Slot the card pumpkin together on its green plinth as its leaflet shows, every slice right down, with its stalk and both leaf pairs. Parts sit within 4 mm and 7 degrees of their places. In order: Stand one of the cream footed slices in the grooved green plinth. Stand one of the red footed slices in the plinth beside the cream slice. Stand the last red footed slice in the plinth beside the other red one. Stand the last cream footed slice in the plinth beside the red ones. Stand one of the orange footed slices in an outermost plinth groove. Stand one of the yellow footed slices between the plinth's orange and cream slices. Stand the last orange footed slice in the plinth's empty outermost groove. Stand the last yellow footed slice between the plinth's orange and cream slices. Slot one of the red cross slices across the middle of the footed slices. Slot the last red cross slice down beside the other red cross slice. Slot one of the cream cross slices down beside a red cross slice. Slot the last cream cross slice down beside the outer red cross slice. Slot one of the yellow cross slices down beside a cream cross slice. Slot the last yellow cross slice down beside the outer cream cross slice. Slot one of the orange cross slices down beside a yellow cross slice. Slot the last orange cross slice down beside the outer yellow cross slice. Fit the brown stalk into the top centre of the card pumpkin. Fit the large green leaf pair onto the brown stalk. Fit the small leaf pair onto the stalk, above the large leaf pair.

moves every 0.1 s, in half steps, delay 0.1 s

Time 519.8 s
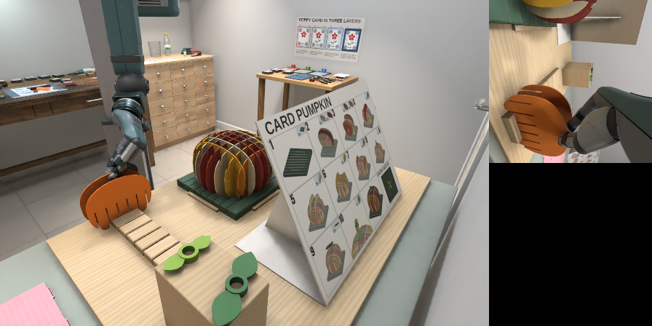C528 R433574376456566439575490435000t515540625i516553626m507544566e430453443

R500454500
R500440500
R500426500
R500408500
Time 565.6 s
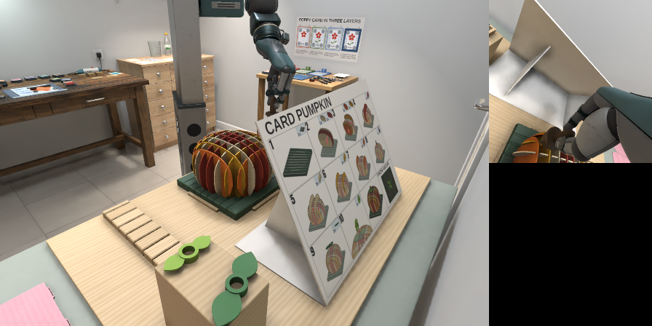C528 R519547415484598492547501412003t515534624i516559625m507545565e495429500

B451499530
B444498534
R500500500 B438498540
B434498541
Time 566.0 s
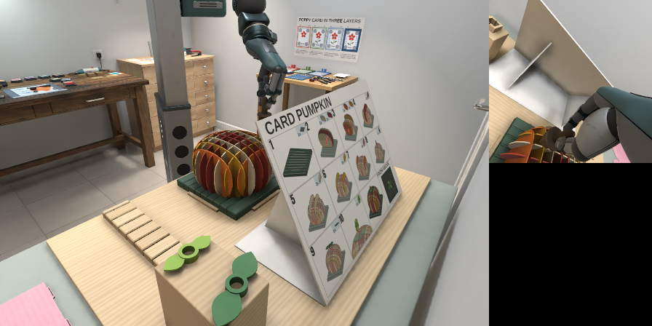C528 R514547414485598491555500416003t515534624i516559625m507545565e483429496

R500500500 B433498542
B433497543
B436497542
B440498538
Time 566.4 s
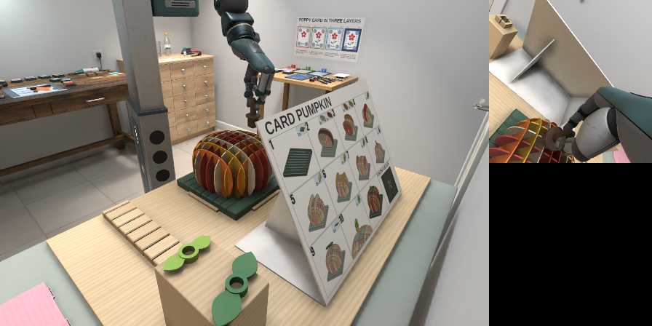C528 R507547411487598489566500425003t515534624i516559625m507545565e462428487

B445498533
B452498530
B462499525
R502500502 B472499517
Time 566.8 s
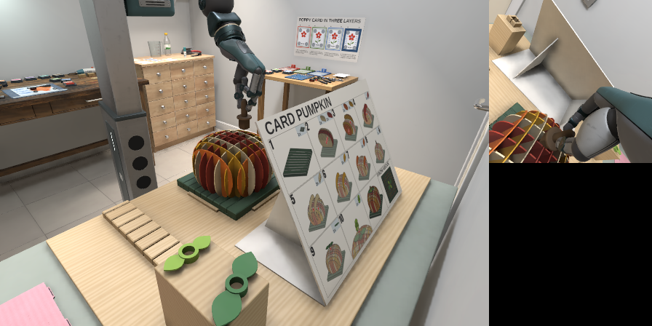C528 R502547408488599488573500432003t515534624i516559625m507545565e452428481

R502500500 B482499511
R500498500
hold
hold
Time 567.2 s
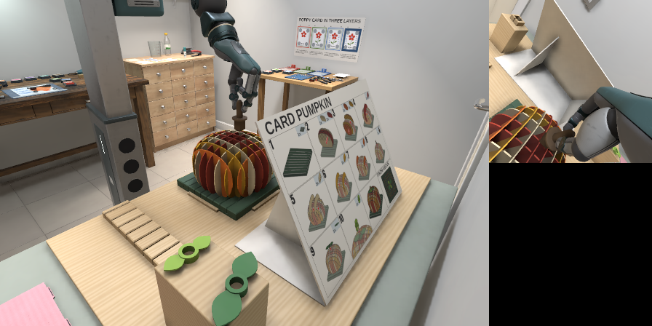C528 R499546406488598487575500434003t515534624i516559625m507545565e447428478

hold
hold
hold
hold
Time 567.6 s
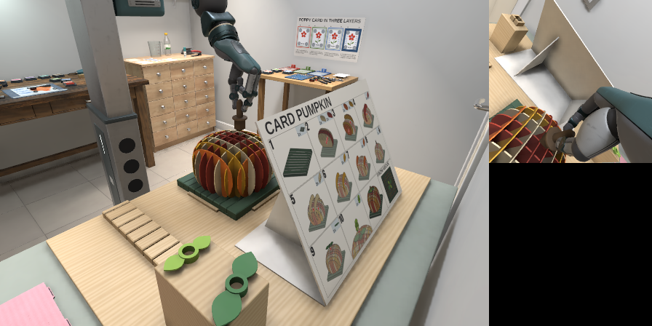C528 R499546407488598487575500434003t515534624i516559625m507545565e447428478

R490500499500502500500 B500500500
R478502497500504500500
R480508495
R488516496500502500500
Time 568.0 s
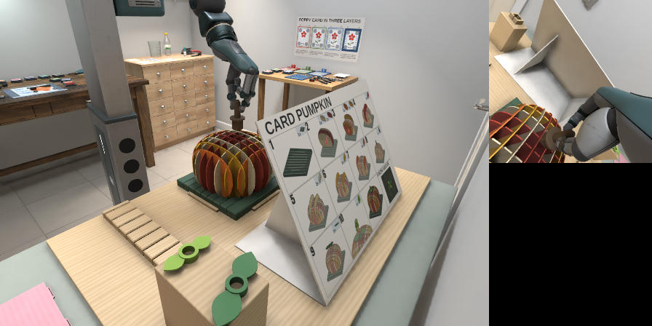C528 R497547406488598487574500433003t515534624i516559625m507545565e446428477

R494512499
hold
hold
hold
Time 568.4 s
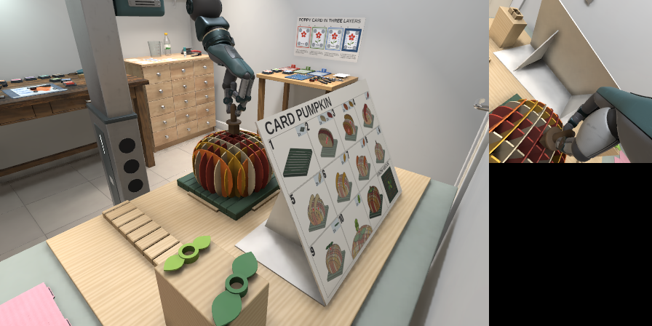C528 R496549406488598488574500432003t515534624i516559625m507545565e446429477

R498506500500502498500
R498514500
R498516500
R500514500
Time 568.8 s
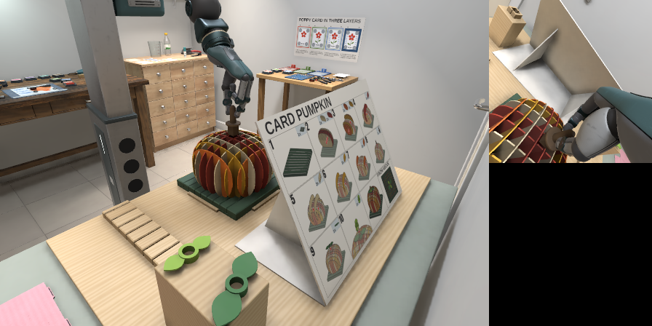C528 R496551406488599488573500432003t515534624i516559625m507545565e446431476

R500508502
hold
hold
hold
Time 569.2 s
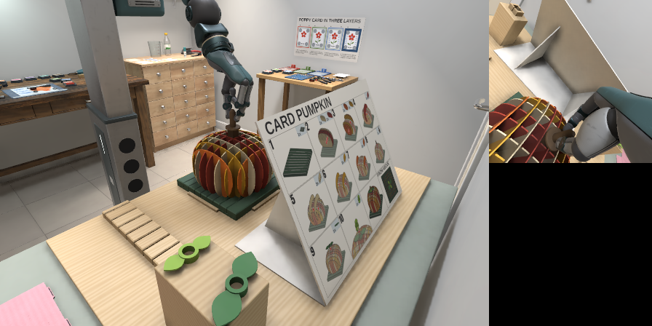C528 R495552406488599488573500432003t515534624i516559625m507545565e446431476

R500510498
R500520500
R500524500
R500522500
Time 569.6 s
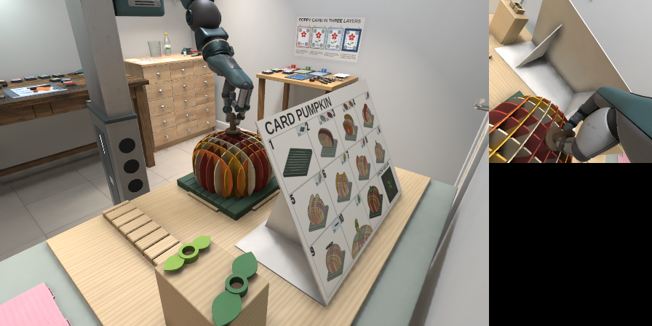C528 R496555406488599488573500432003t515534624i516559625m507545565e447434475

R500512500
R500504502
hold
hold
